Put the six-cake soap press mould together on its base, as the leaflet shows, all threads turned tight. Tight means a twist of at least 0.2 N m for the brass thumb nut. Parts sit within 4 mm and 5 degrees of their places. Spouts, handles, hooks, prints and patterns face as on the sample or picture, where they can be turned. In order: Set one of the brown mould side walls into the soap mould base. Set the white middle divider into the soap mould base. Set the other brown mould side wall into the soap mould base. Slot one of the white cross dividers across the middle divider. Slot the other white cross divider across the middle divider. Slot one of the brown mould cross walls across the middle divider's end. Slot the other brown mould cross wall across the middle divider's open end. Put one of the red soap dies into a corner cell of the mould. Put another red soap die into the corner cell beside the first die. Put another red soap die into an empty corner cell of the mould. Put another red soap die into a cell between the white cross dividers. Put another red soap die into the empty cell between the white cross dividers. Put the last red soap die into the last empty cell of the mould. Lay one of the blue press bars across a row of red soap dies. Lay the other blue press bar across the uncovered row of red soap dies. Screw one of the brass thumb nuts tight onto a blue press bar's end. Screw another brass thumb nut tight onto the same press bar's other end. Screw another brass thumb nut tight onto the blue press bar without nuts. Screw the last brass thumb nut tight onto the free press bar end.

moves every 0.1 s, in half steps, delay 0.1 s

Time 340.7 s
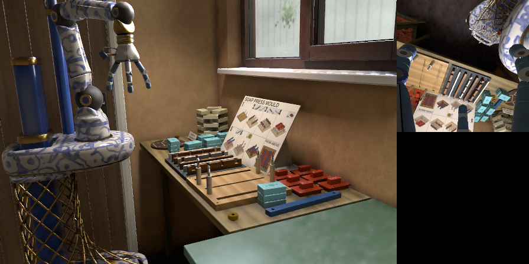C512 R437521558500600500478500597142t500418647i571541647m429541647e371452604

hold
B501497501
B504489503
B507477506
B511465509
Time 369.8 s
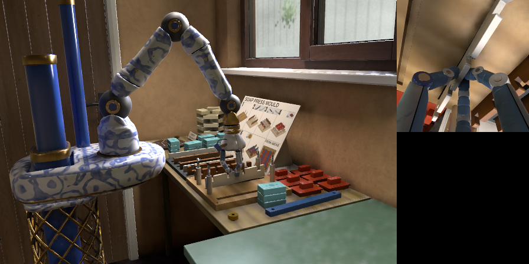C512 R530602552505600497467504594003t500486647i508505644m495505646e482472554

R496502498
R495502499
R496504500498502501500t499520489i493489494m513481487
R500506500498502504500t499520489
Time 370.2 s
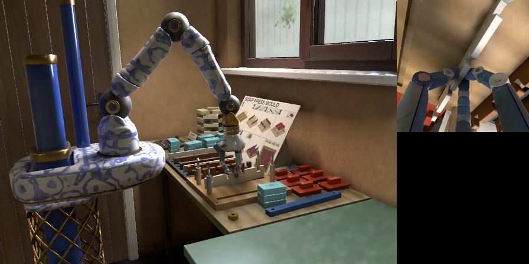C512 R529603551505600497467504594003t500486647i508504644m495505646e482472554

R501508502498500504500t499520488
R501508502499500503500
R501506502499500503500t499520488
R502504499t499521488
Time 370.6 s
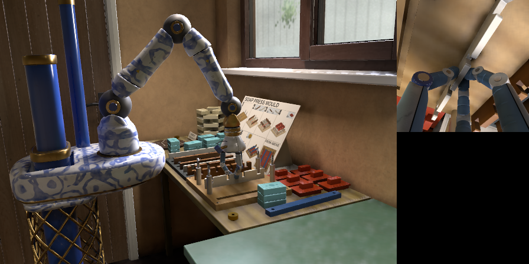C512 R529604552502600496467505594003t500486646i508504644m495504646e484474555

R502504499t499521488i494490494
Rt499521488
Rt499521488
Rt499521488
Rt499516492i495493496m512490491
R500502500t500506498i498497499m503495498
R500500500t500499500i501500500m499500500
Rt500499500i501500500m499500500
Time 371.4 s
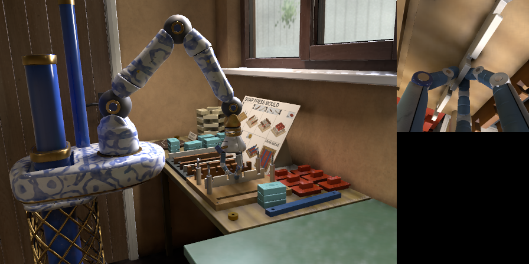C512 R529604551502600496467505594006t500485647i508505645m495505646e484474555

R500500500t500498500i502501500m498500500
R500498500t500498499i502501500m498501499
Ri502501500m498501500
R500496500m498501500
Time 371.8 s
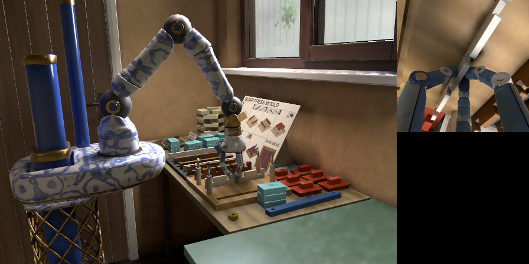C512 R529604551502600496467505594010t500482646i510506644m493506646e484474555

R500494500m499500500
Rt500501500i502501501m494502500
Rt500502500
Ri503501502m494502501
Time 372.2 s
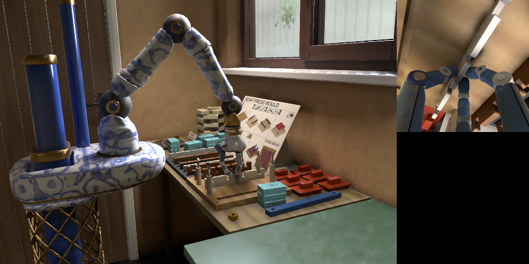C512 R529603551502600496467505594014t500482646i512507645m489508646e483473555

Ri502501501
Ri502501501
R500496500
R500488500
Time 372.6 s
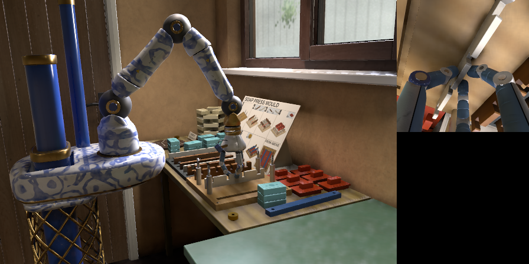C512 R529603551502600496467505594017t500484646i514508646m486509647e483473555

R499478503
R497474511
R491476524t500495500i504503500m496502500
R481478546503498501500t500492500i507505500m493504500
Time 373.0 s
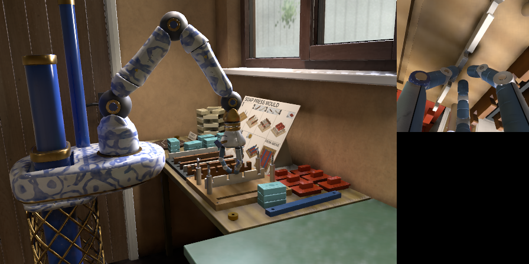C512 R528598554502600496467505594018t500483646i515508646m485509647e480470556

R471482568i507504500
R467486585504498502500
R464488593m498501500
R463488594
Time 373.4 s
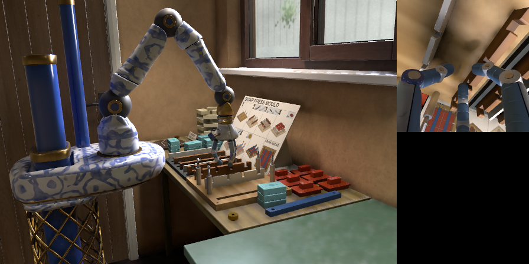C512 R522595570501600498466502594033t500476646i521512646m479512647e474467563

R462490592503498501500
R465496586504498502500
R471500573504498502500
R476506558
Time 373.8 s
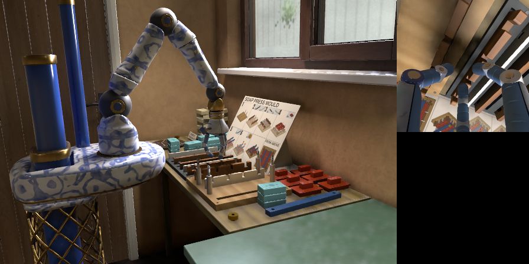C512 R515594588500600499465501594033t500476646i522512646m479513647e470466570

R483512542
R491514524
R497512511e505508513
R499506503e502504508
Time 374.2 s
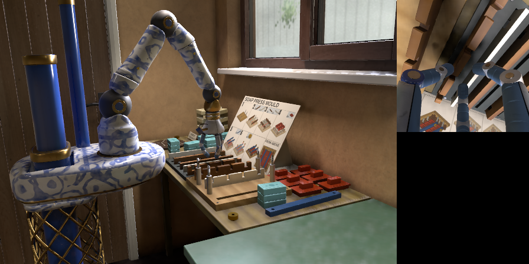C512 R512597594500600500465500593033t500476646i522512646m479513647e471468574

Re501502502
R499500498
hold
R500504500
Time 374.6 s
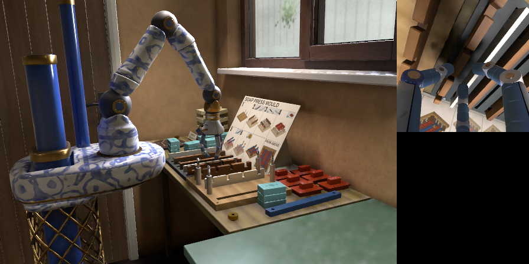C512 R512597595500600500465500594033t500476646i522512646m479513647e471468574

R500514500
R499524498
R499532498
R500532500
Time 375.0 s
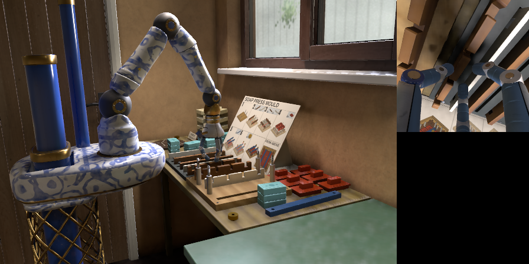C512 R512602594500600500465500594033t500476646i522512646m479513647e474470576

R500528500
R500520500
hold
R500502500
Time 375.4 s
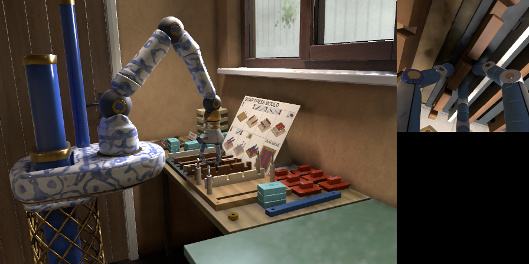C512 R512606595500600500465500593033t500476646i522512646m479513647e476473577

Ri499500500m501499500
Rt500504500i496498500m504497500
hold
Rt500504500i496498500m504497500
Rt500504500i496498500m504498500
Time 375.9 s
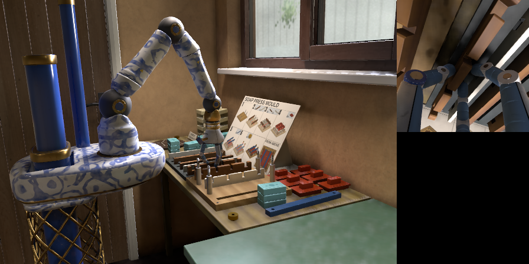C512 R512606594500600500465500594025t500479646i518511646m482510647e476473577

Rt500504500i496498500m504498500
Rt500499500i496497500m505497500
Ri496497500m505497500
Ri496497500m505496500
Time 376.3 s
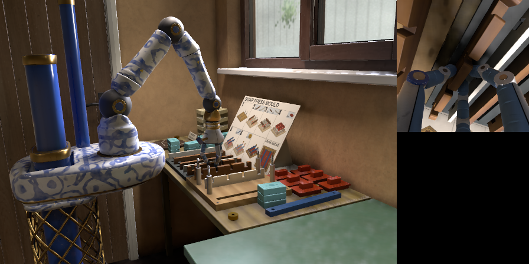C512 R512606595500600500465500593019t500479647i514508647m486508647e476473577

Ri495497500m506496499
Ri495497500m506496499
Ri495497500m506496499
Ri500500499m506496499
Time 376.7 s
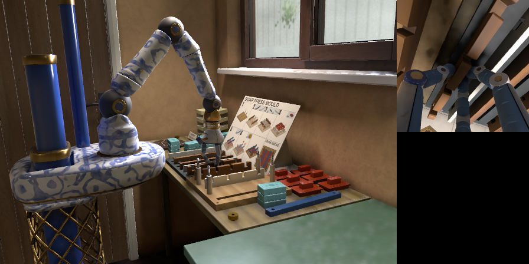C512 R512606595500600500465500593013t500478647i510506648m491506648e476473577

Rt500503499i497498498m503497498
Rt500510496i489493493m510493493
Rt500516493i482488488m516489487
Rt500519491i481488486m519487485
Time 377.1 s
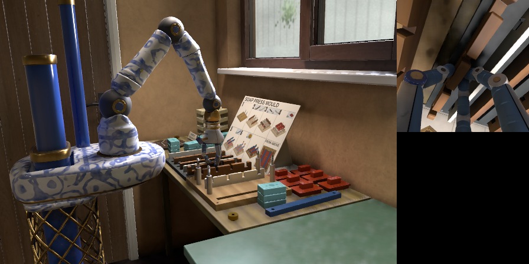C512 R512606594500600500465500594008t500479646i506504645m494505646e476473577

Ri483488487
Ri481488486
Rm517487486
hold
hold
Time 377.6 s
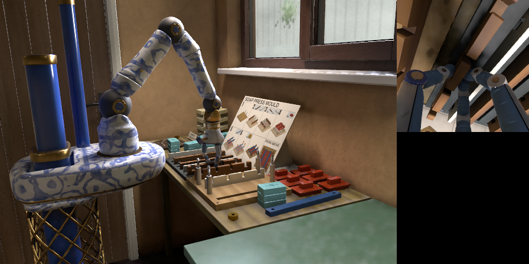C512 R512606595500600500465500593007t500479646i506504645m495504646e476473577

R500490500
R500476500
R500452500
R500426500m519488485
R502406496
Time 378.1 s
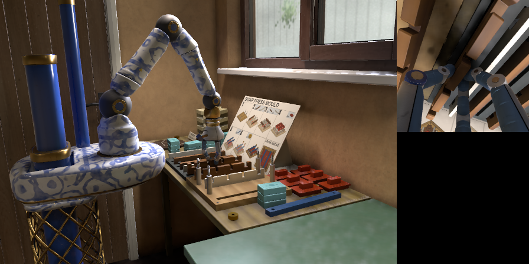C512 R512599595500600500465500593007t500479646i506504645m495504646e471467574

R504394491
R510400473501498502500
R519416454
R531440431
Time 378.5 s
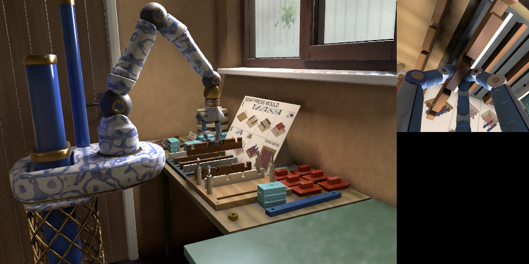C512 R514578591500600501464500593007t500479646i506504645m495504646e460459565

R538462410
R540480399
R543488396e512502477
R542492394
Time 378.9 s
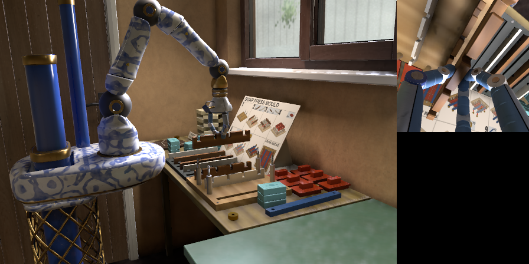C512 R521571572500600501464499593007t500479646i506504645m495504646e460458558

R542492394
R542492394
R543494396
R540502399
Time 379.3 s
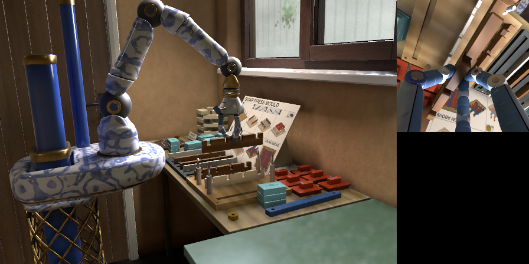C512 R530569550500600501464499593007t500479646i506504645m495504646e465460552

R539516405
R530540422
R523564440
R514582464
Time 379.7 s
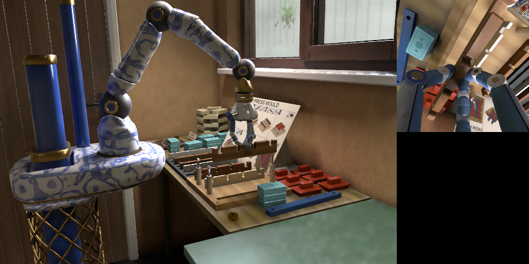C512 R537575531499600501464499593007t500479646i506504645m495504646e475467545

R507590484
R501584497
R498570501
R498550501
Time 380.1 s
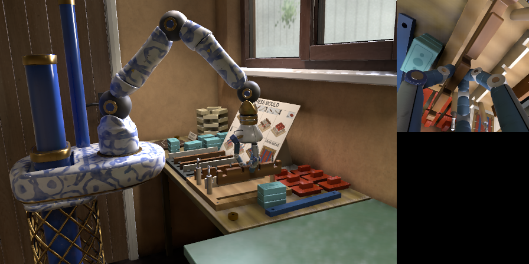C512 R538593528499600501464499593007t500479646i506504645m495504646e484474543

R498532501
R498514501
hold
hold
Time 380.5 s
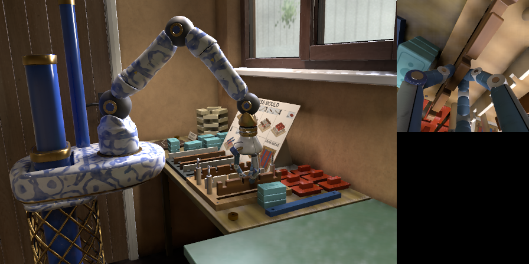C512 R538599528500600500464499593007t500479646i506504645m495504646e486476542

R501500502
hold
R498500501498500497500
R497502502496500493500
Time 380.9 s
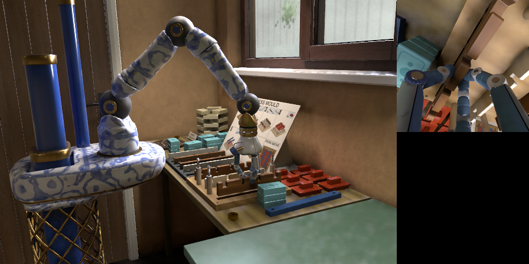C512 R538599528501600500464500593007t500479646i506504645m495504646e486476543

R496504505494500494500
R496504505494502494500
R498506504
R498508501
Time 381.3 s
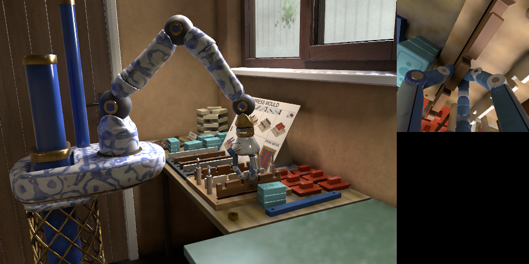C512 R538600529505600496465505593007t500479646i506504645m495504646e485475545

R500508500
R502506499
R501502497
hold
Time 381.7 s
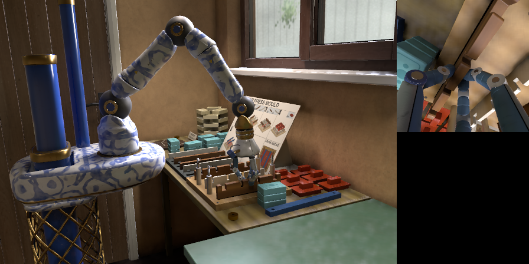C512 R538602529505600496465505593007t500479646i506504645m495504646e486476545

R498500497
R495502499
R495504499498500501500
R498506501498500504500
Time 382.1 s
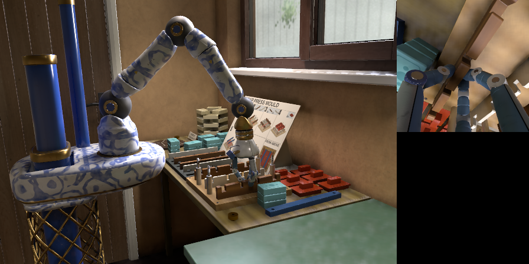C512 R537602528505600496465505593007t500479646i505504645m495504646e486476544

R498508501
R500510500498500504500e512510512
R500508500499500503500e509510511
Re506506506
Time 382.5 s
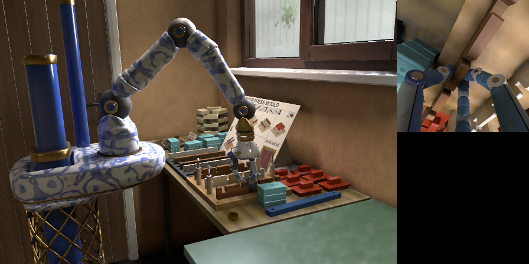C512 R538604529502600495464505593007t500479646i505504645m495504646e488478546

R500500500
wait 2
Rt500516493i484490488m517489487
Rt500507497i492495495m508495495
R500498500t500499500i500500501m499500500
R500496500t500499500i501500500m499500500
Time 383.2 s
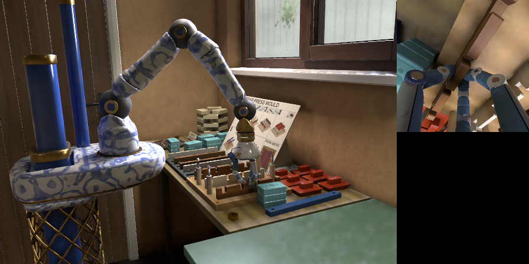C512 R538604529502600495464505593008t500478646i506505645m494505646e488478547

Rt500499500i501501500m499501500
R500496500t500499499i502501499m499501499
R500494500t500497499i503502499m497501499
R500494500t500494500i510505500m490505500
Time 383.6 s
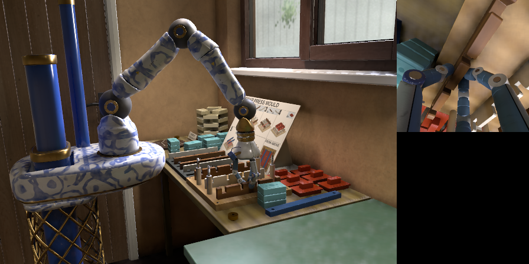C512 R538603529502600495464505593013t500476646i508506645m492506646e488478547

Rt500495500i511505501m489505500
Rt500499501m491504501
Rt500502500i505502501m495502501
Rt500504500
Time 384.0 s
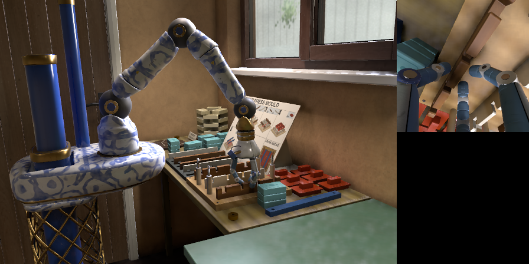C512 R538603529502600495464505593031t500471647i518511646m482510646e488478547

R499498498t500505500
R499488498
R498476501
R496468509
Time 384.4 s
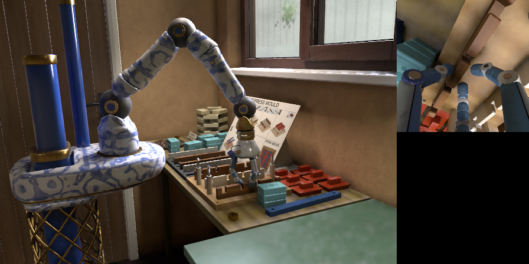C512 R538601528502600495464505593029t500476647i519511646m481511647e486476547

R491464519t500503500i498499500m503499500
R478470541501500502500t500502499i498499499m503498499
R463476564t500508497i491494496m510494495
R455486580t500501500i499499500m501499500
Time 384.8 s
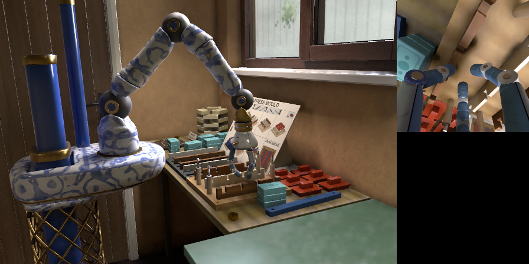C512 R534595535502600496464505593024t500479646i518510646m483510646e480471551

R451494590503500501500t500506498i493496497m507496497
R450500592504500502500t500498501i503502502m496502502
R448502593t500502499i497498499m503498499
R447500592t500497502i504502503m496503503
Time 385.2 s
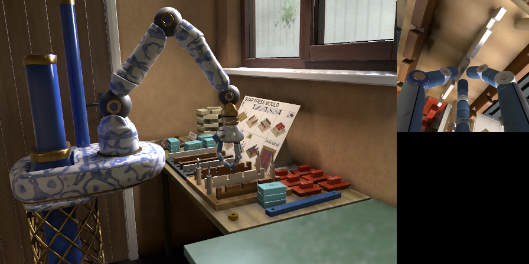C512 R524594553501600497464504593016t500483645i514508645m487507645e474466559

R447500592503500501500m497502502
R447500592504500502500
R450502592i501501500
R450500592e471494545
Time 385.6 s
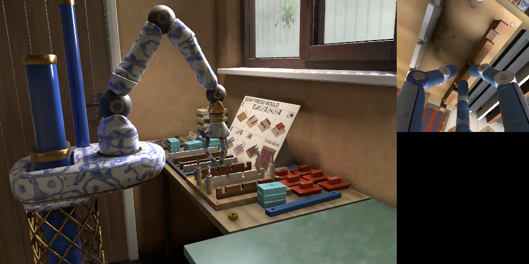C512 R513594573501600498464502593021t500481647i516509647m484509647e468464568

R449502591503500501500e471496545
R450504585
R458508574
R467512562503500501500
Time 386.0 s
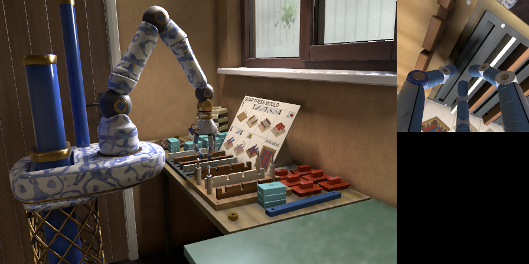C512 R503595591501600499465501593022t500480647i516509646m484509647e462464577

R476516546
R486516527
R493514511
R498510504501500502500
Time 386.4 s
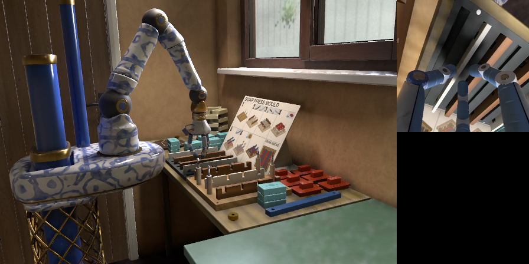C512 R499598600501600500464501593022t500480647i516509646m484509647e463465581

R500504500
hold
hold
R500510500
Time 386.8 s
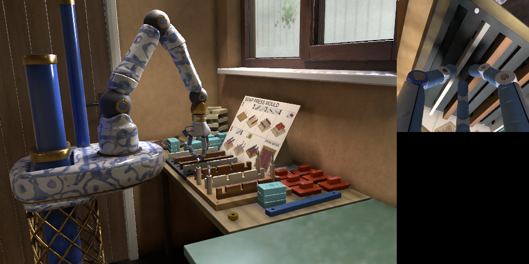C512 R499599600500600500465500594022t500480647i516509646m484509647e463466581

R500524500
R500532500
R499532498
R499528498
